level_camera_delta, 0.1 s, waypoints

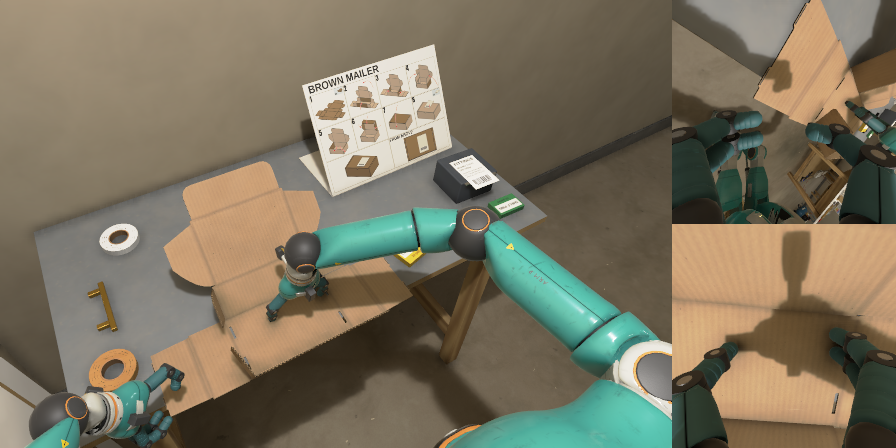R -79 910 605, -12 97 19, 79 -2 61, 102, tips 0 -61 145, 12 57 147, -12 60 145. L -286 871 364, 37 81 45, 33 -57 75, 42, tips 0 30 130, 12 -29 130, -12 -29 130. Base. Camera 930, 1 74 68, 100 -1 0

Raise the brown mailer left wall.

R503517501501500498495t500503500i500500500m500497502 L486533497507511511504t500502499i500497500m500497501 B500500500
